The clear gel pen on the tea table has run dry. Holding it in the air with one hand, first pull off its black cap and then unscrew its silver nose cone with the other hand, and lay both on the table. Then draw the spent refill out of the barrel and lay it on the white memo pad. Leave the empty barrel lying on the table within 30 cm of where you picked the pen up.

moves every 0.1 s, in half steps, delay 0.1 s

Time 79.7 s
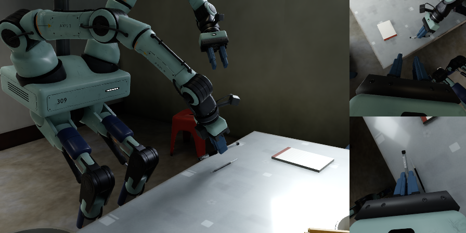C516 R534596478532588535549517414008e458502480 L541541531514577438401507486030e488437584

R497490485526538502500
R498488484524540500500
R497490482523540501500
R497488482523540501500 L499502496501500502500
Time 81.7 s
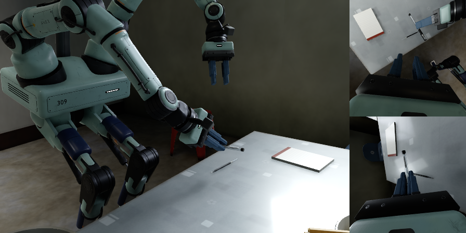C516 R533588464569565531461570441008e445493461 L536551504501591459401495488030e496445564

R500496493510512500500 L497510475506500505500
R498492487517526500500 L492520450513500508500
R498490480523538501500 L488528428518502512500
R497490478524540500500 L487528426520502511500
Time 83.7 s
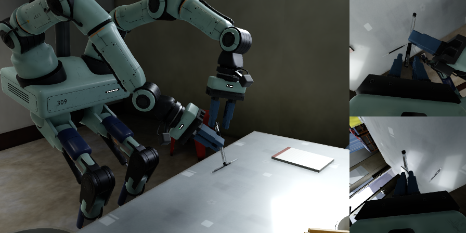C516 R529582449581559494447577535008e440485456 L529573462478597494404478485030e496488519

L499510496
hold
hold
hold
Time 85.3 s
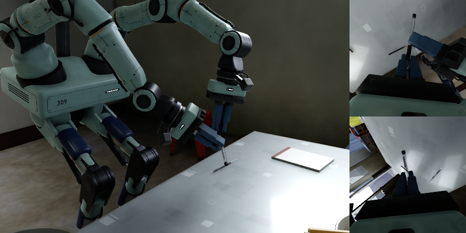C516 R530581450581559494447577535008e440485457 L529575462479597493404478484011e496490518

L498482543
L503482557500500500500
L513490560494498495500
L531518559485494489500
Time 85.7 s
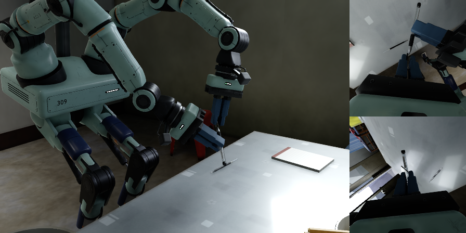C516 R530582449581559494447577535008e440485456 L529572469479597492404478484010e496481522

L551548555477490482500
L564570550471486479500
L569576547468486476500
L572576547467486474500
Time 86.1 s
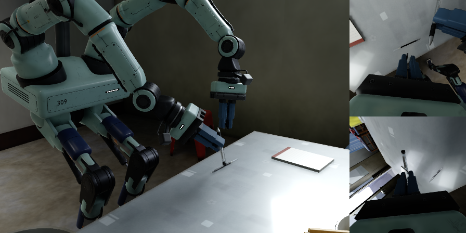C516 R530582449581559494447577535008e440485457 L538581479490597477403486481010e501475530

L569576547468486476500
L567574546469486477500
L560570541473488480500
L545560529479490483500
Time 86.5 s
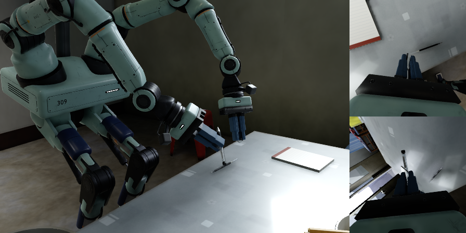C516 R530582449581559494447577535008e440485457 L550594487507591459403496474010e511481543

L528554519488494489500
L513542508
L504532502
hold
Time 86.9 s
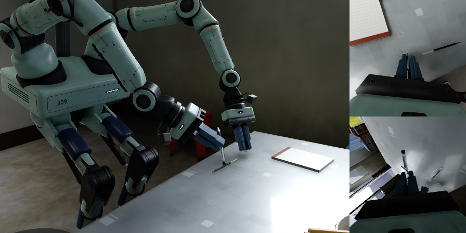C516 R530582449581559494447577535008e440485457 L555603491514587453404500471010e518492554

L500506500
hold
hold
L500500500498500501518
hold
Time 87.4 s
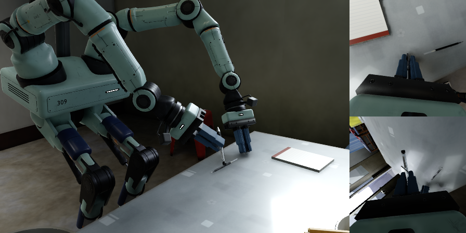C516 R530582449581559494447577535008e440485457 L555605491514587453404500471010e518494553

hold
L499500498
L497490500
L496472498499500498500
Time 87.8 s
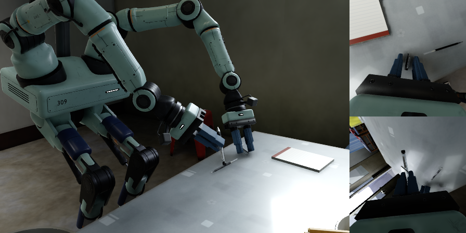C516 R530582449581559494447577535008e440485457 L555605491514587453404500471028e518494554

L489452491493504497500
L472440478483508497500
L455436468473512497500
L444434461465514495500
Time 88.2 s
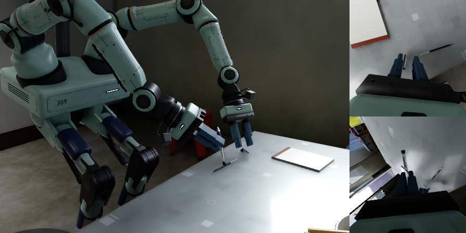C516 R530582449581559494447577535008e440485457 L553598489514585449404500473028e518490557

L440432457459516494500
L437432456458516493500
L438430453458516493500
L436430454458516493500
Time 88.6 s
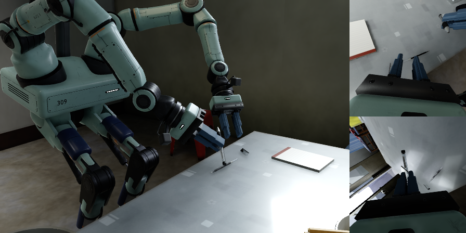C516 R530582449581559494447577535008e440485457 L544588483511573433402498481028e521493575

L439434452459516494500
L444444449462514495500
L457466442471512496500
L474494438
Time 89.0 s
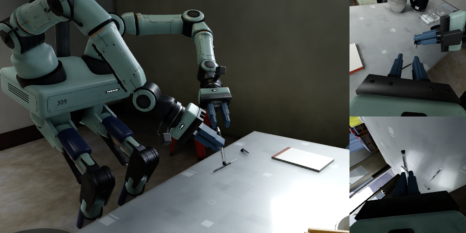C516 R530582449581559494447577535008e440485457 L532574473507551415400499492028e521506588

L491514443492504499500
L498520452
L501516470
hold
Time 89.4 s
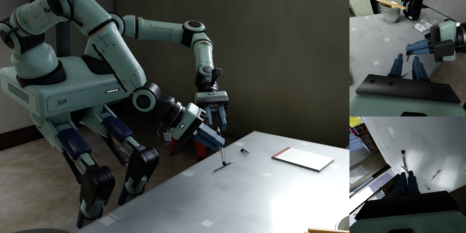C516 R530582449581559494447577535008e440485457 L529574464504544411400500495028e521515583

hold
hold
L501502502502512474500
L500500500502526447500
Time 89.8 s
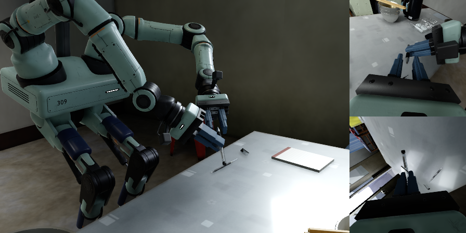C516 R530582449581559494447577535008e440485457 L529575461504544410400500496028e521516581

L500500500505540416500
L500500500505550399500
L500500500505554389500
L499500498506558386500
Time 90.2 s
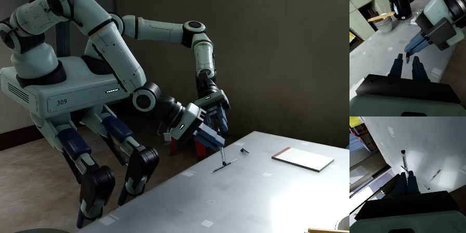C516 R530582449581559494447577535008e440485457 L529576461505544411415549520028e521515580

L499500498504556387500e503478483
L499500498506556386500
L500500500506556386500e502474486
L500498500506558386500e502476482
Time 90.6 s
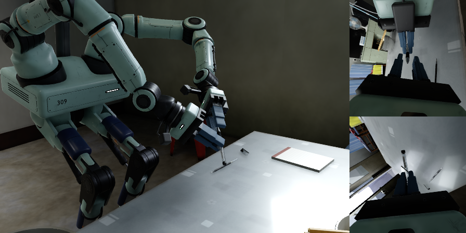C516 R530582449581559494447577535008e440485457 L529576461505544410478588542028e521511578

L501500502506558386500
L502500499506558386500
L499502498506556386500
L499500498504556387500
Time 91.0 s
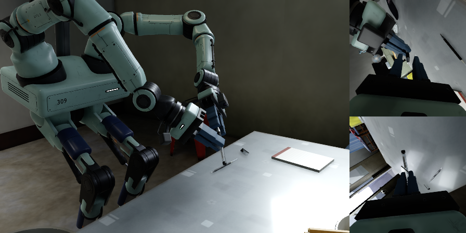C516 R530582449581559494447577535008e440485457 L529576461504545411554574540028e522505574

L500500500504556387500
L500500500506556386500
L502500499506556386500
L502500499506556386500
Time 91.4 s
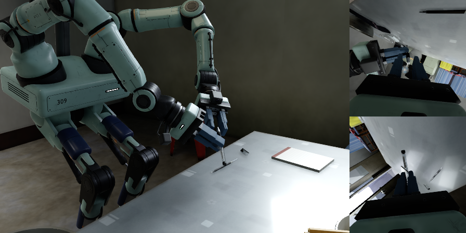C516 R530582449581559494447577535008e440485457 L529576461504544410595526517028e521496566

L500502500506556386500
L500500500504556384500
L500500500504556384500
L502500499506556386500e487478470
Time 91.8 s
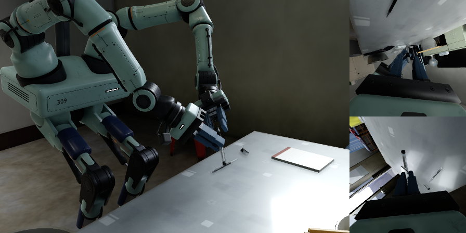C516 R530582449581559494447577535008e440485457 L529576461504544410584449479028e518490558

L500500500506556386500
L500500500506556386500
L499500498504558384500
L499502498504558384500
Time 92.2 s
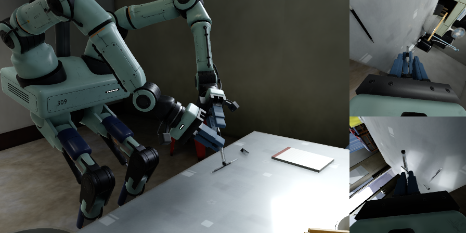C516 R530582449581559494447577535008e440485457 L529576461504544410520412457028e516486552

L500502500504556384500
L500500500504556384500
L500500500506556386500
L500500497505556389500
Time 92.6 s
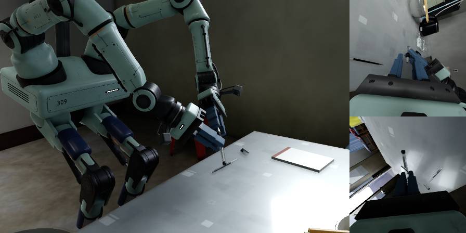C516 R530582449581559494447577535008e440485457 L529576461504544410444426461028e513484546

L502500499504548402500
L499500498502540420500
L500500500503524449500
L500502500502512474500
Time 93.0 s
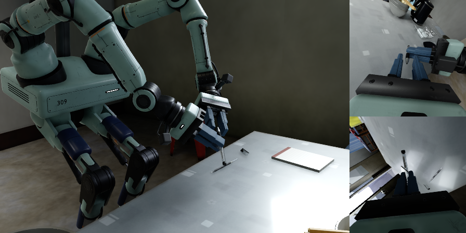C516 R530582449581559494447577535008e440485457 L529576461504544410406472482028e510482541

hold
L500500500499502498500
L500500500
hold
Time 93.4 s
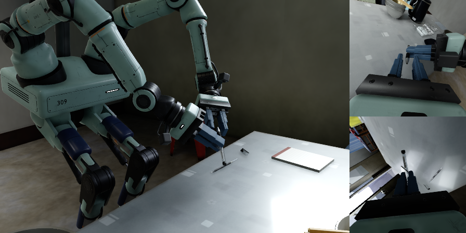C516 R530582449581559494447577535008e440485457 L529576461504544410403479485028e510482540

hold
L501500502497504502500
L502500503495508503500
L502500503495508503500
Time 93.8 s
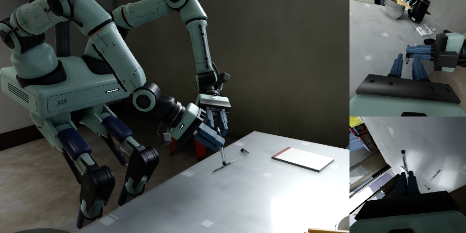C516 R530582449581559494447577535008e440485457 L529576461504544410403479486028e510482540

hold
hold
hold
L500500500500500500472
hold
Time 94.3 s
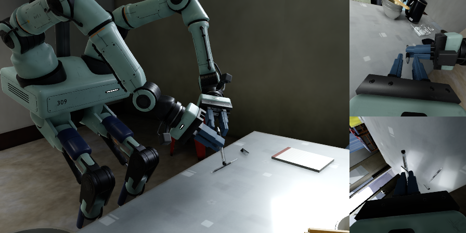C516 R530582449581559494447577535008e440485457 L529576461500542409403477490028e511484541

hold
hold
L500500500501498504500
L500500500498488526500
L501498502501476553500
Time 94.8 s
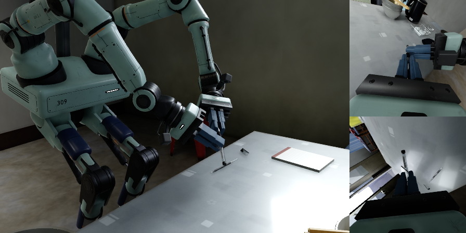C516 R530582449581559494447577535008e440485457 L529576461500542409403477490009e511484541

L500498503500462583500
L500498503501452602500
L500498503502448614500
L500498503501446616500
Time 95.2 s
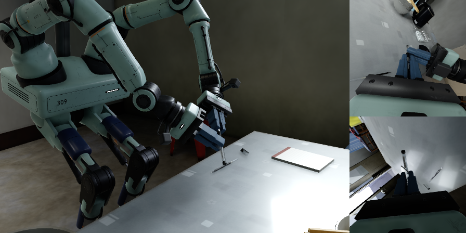C516 R530582449581559494447577535008e440485456 L529576461500542409426439472009e512484543

R500500497500502500500 L501498502500446618500
L500500503500446618500
L500500503501446619500
R499502498 L500500503501448619500
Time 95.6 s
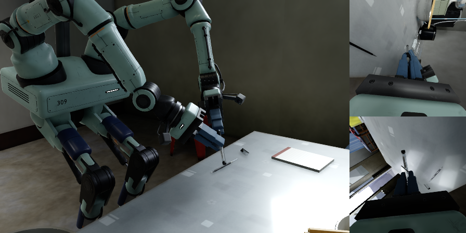C516 R530581449581559494447577536008e440485456 L529576461500541409496409459009e514486548

L500498503502446618500
L501498502501446616500
L501498502501446616500
R500502497 L501500502500446618500
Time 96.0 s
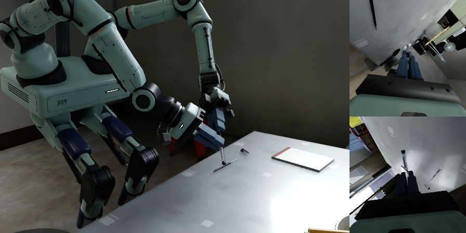C516 R530581449581558494447577536008e440485456 L529576461500542409569434469009e516487551

L501500502500446618500
L501498502501446619500
L500498503501446619500
L500498503500446618500e511518529
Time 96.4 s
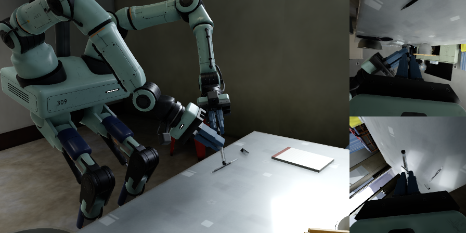C516 R530581449581559494447577536008e440485457 L529576461500542409600498499009e518489555

L500500503500446618500
L501500502500446618500
L501498502501446619500
L501498502501446616500
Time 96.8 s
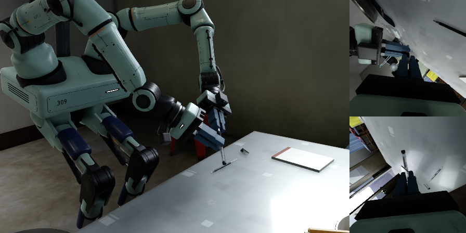C516 R530581449581559494447577536008e440485457 L529576461500542409571564529009e519492560

L500498503501446616500
L500500503500446618500
L500500503500446618500
L501500502500446618500
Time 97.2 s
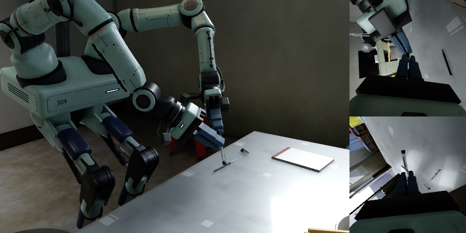C516 R530581449581559494447577536008e440485457 L529576461500542409499591542009e520495563

L501500502501446619500
L501500502501446616500
L501498502500452605500
L500498503501460585500
